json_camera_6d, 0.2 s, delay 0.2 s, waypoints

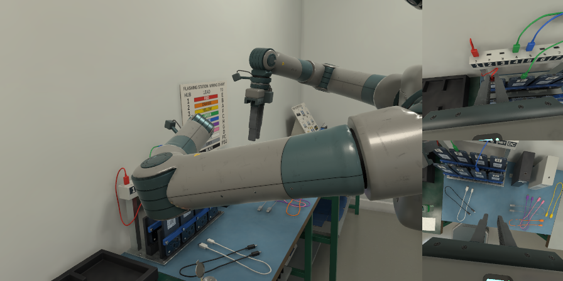R 149 -15 1071, -7 96 28, 49 -21 84, 27. L -179 146 983, -56 69 46, 45 -22 87, 12. Base. Camera 566, -5 -98 -21
{"right": {"position": [0.149, -0.015, 1.071], "rotation": [-0.866, -0.198, 0.459, 0.495, -0.206, 0.844], "gripper": 0.027}, "left": {"position": [-0.179, 0.146, 0.983], "rotation": [-0.698, -0.691, 0.189, 0.448, -0.215, 0.868], "gripper": 0.012}, "base": [0.000, 0.000, 0.000]}

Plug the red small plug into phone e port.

{"right": {"position": [0.149, -0.015, 1.071], "rotation": [-0.866, -0.197, 0.460, 0.495, -0.205, 0.845], "gripper": 0.027}, "left": {"position": [-0.182, 0.155, 0.987], "rotation": [-0.787, -0.550, 0.281, 0.451, -0.201, 0.870], "gripper": 0.000}, "base": [0.000, 0.000, 0.000]}
